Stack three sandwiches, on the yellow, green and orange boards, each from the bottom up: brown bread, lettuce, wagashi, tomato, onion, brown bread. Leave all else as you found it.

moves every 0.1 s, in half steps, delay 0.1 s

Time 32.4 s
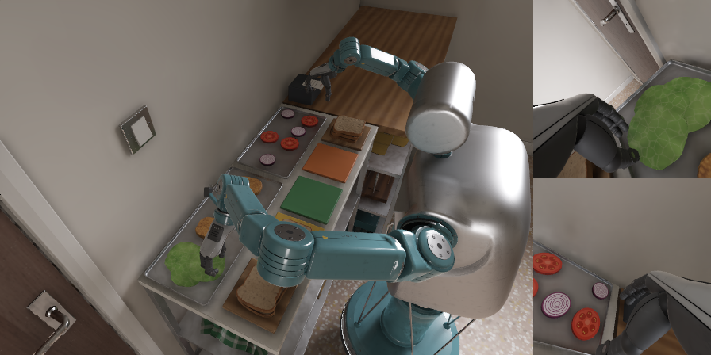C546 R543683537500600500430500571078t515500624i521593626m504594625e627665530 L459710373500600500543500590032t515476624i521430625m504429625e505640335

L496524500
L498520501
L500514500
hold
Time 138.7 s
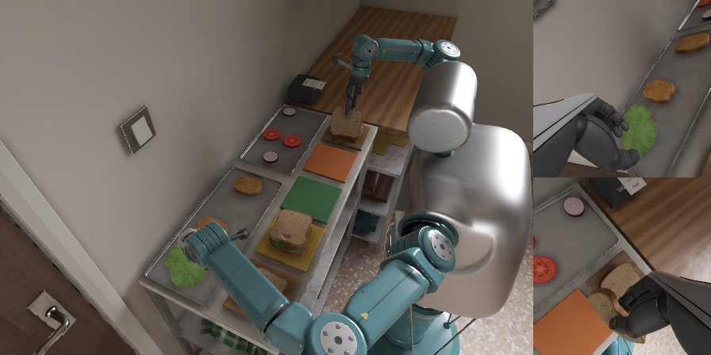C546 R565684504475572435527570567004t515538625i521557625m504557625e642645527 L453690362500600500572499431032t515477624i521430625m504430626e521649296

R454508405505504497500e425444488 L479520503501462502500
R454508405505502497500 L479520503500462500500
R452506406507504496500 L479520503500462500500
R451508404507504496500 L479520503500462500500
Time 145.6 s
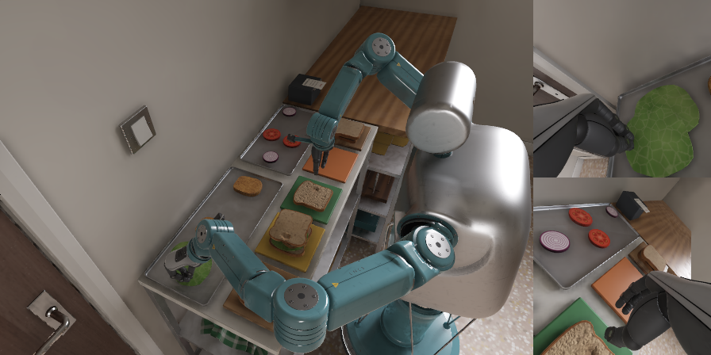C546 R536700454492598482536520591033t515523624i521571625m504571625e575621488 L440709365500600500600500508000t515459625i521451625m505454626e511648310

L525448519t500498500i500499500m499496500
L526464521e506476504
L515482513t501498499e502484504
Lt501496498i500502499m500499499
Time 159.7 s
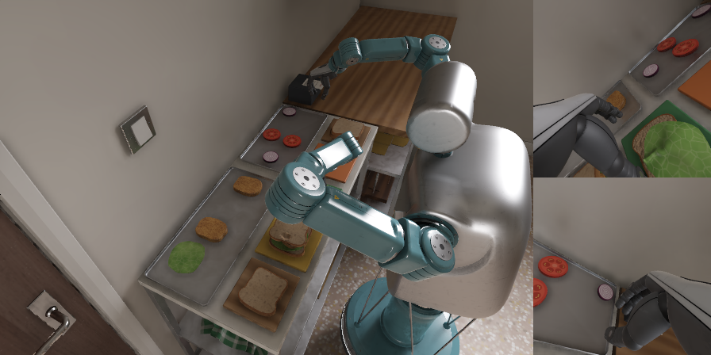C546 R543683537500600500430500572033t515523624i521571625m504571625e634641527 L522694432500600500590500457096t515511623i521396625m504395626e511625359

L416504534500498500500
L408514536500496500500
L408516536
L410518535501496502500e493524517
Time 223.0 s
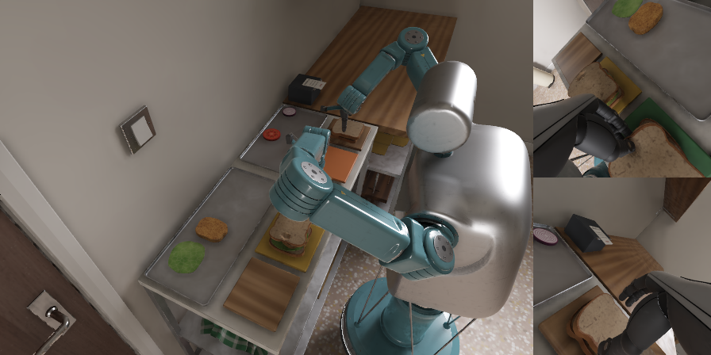C546 R567701514505599516528483595069t515505625i521589625m504589625e612634523 L525700426523586546539449577006t515464625i521444625m504442626e513621358

R504544509 L498498496493500504500t500512500i500487501m500488500
R509522514 L497492495493500504500i500491500
R512508521 L496486493491500504500
R513502527 L497480495493500504500
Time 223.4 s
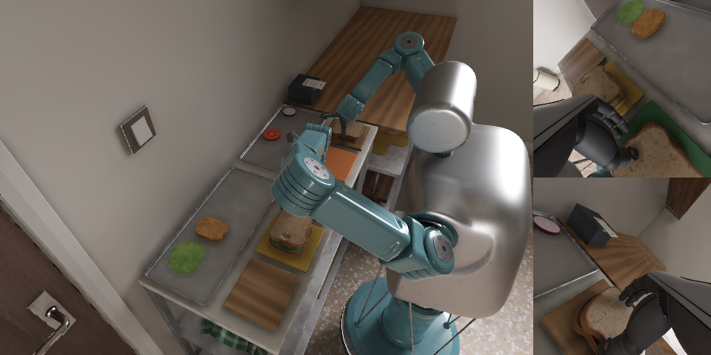C546 R569707517505599516528483595069t515504624i521589625m504589625e614638525 L524699425520589541540454580029t515475625i521431626m504431626e514620360

R514500529 L497472495
R511494522t501500500 L490462489498502501500
R504486507 L477450476500506500500
R499486498 L463454465501510502500
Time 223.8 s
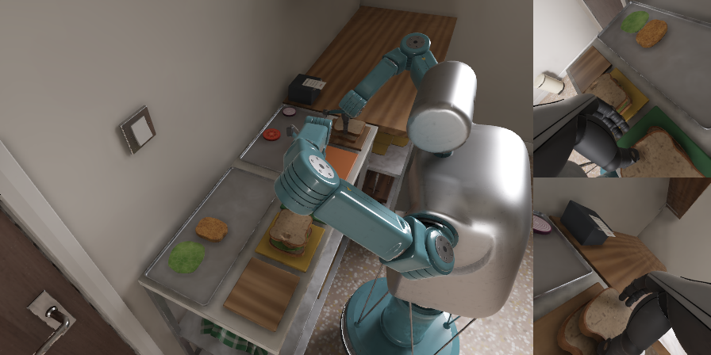C546 R571706521505599516528484595070t515504624i521589625m504589625e619639526 L522691422520590539542456580030t515476625i521431625m504430626e516617356

R498492496 L456474459500514504500e501492446
L464492467500514504500
L483498484
L496500495
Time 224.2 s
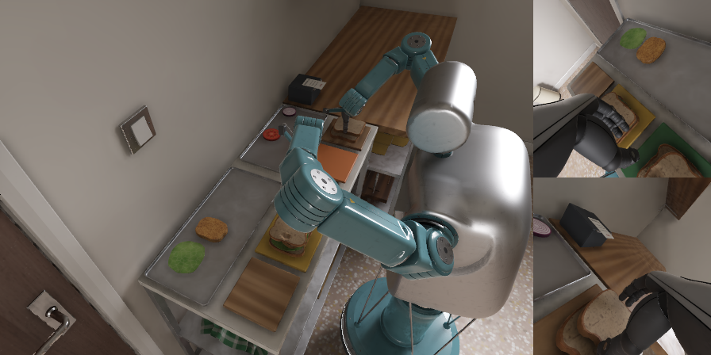C546 R571705521505599516528483595070t515504624i521589625m504589625e619639526 L515688415521590538549457576030t515476625i521431625m504430626e515616347

hold
hold
R504496507489504505500t500505500i500493500m500494500 L483500484498504501500
R508492516476506510500t500511500i500488500m500489500 L463498465499510503500
R513490522470508512500t500512500i500487500m500488500 L444496445500516504500
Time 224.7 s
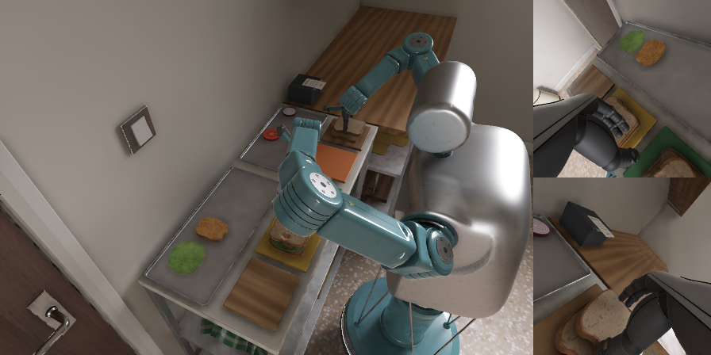C546 R571704522502600508531492595060t516508625i521583625m504584625e625640527 L512688412522591536552458574030t515476625i521431625m504430626e515617343

R515490526470508512500t500511500i500488500m500488500 L433494435501522506500
R519492529470508512500t500510500i500490500m500489500 L426494430500528509500
R522492532470508512500t500509500i500496500m500495500 L424494430500532509500e504524422
R525494532472508511500t500503500i500497500m500496500 L426494431498534510500e509524427
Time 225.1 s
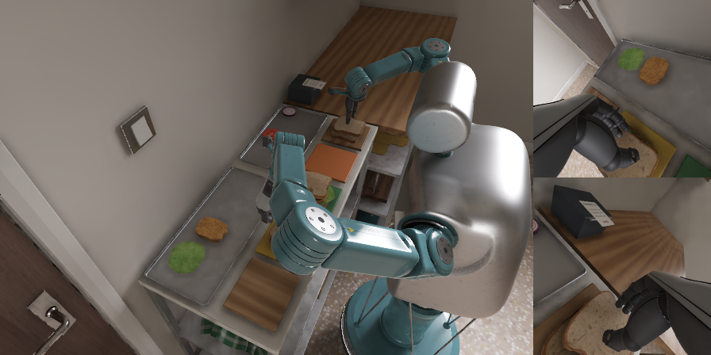C546 R575702527493599486536516592034t516521625i521570625m504570625e640647528 L497686398524592532567460563030t515476625i521431625m504430626e514623327

R522500532472508511500t500504500 L427494433498534510500e511528430
R518508527472508511500t500502499i500497500 L429494432498536510500e511532432
R514514524470508512500t500511497i499492498m500496499 L430494434500534509500
R510520520470508512500t500503500i500499500m500499500 L442494444500528509500
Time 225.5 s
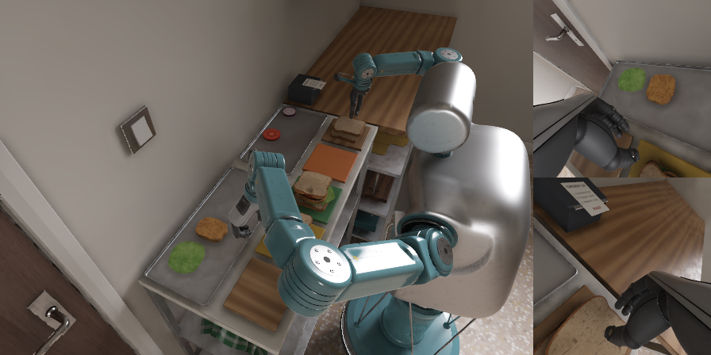C546 R578703532485594469538535586028t516525624i521568625m504569625e648653527 L484685385525593526581465546030t515476625i521431625m504430626e516627316

R508522516474506510500t500508498i500496499m500498499 L455498458499522507500e503536465
R503514510484504508500t499496501i500504501m500502500 L473498477
Rm500501501 L491500491
hold
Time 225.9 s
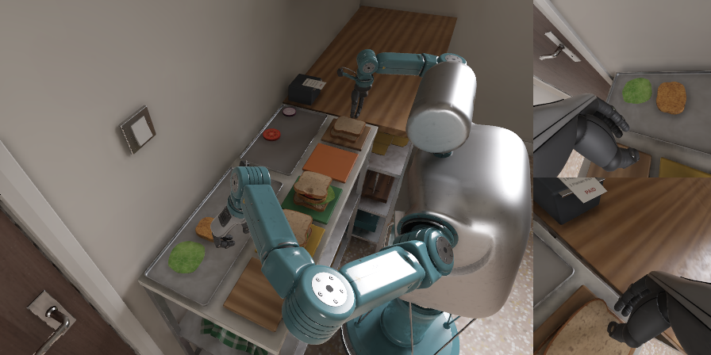C546 R579706534477586455539550577022t515529623i521566625m504567624e653657526 L476685378525594523588468535030t515476625i521431625m504430626e517634308

Rt500497501
hold
R498506496
R495516489501498497500
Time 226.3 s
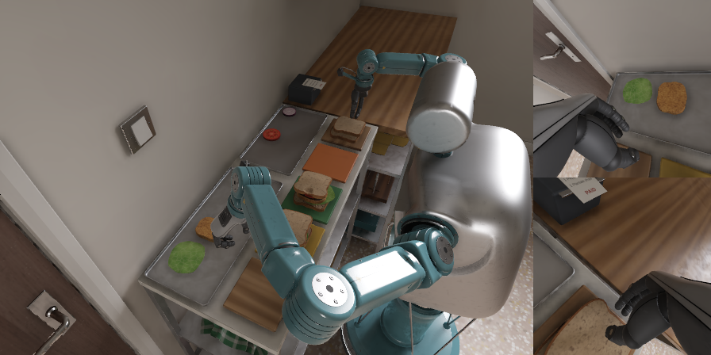C546 R579706534477587456539550577028t515525624i521568625m504568626e653657526 L476685378525594523588468536030t515476625i521431625m504430626e517634308

R494520487
R496516493502500499500
R499510498
L500500500
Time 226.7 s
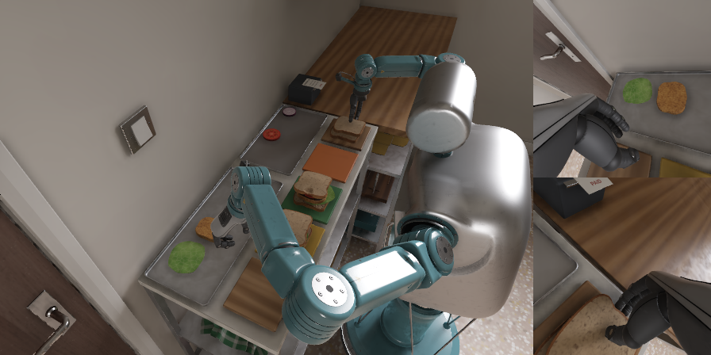C546 R578709532478587456539549578028t515525625i521568625m504568626e652657526 L476685378525594523588468536030t515476625i521431625m504430626e517634308

hold
hold
R499500498491500504500t500507500i500495500m500494500 L489500492500516504500
R499502498480500510500t500512500i500490500m500489500 L480498483499530507500
R498504496473500513500t500503499i500499500m500499499 L479498479500536509500
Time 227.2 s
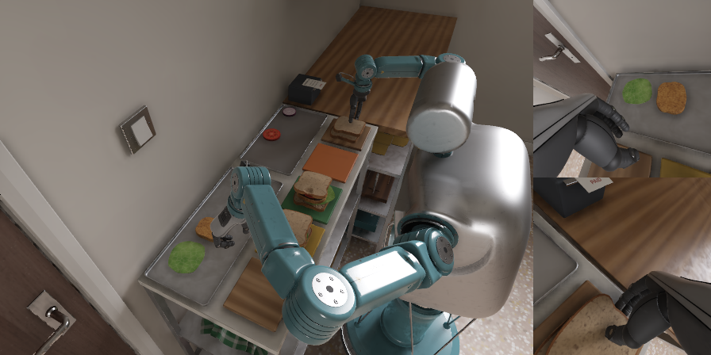C546 R578710532476585453538553576023t515528625i521566625m504565626e653658526 L475685376524595521591470529030t515476625i521431625m504430626e517635306

R498504496469500515500t501507498i500496499m500497499 L480496481501536511500
R498502496473500513500t501511497i500493498m500496498 L481498485501536511500
R499500498478500511500t501513497m500493499 L484498486500536509500
R498498496493500504500t501509498 L485498487500536509500
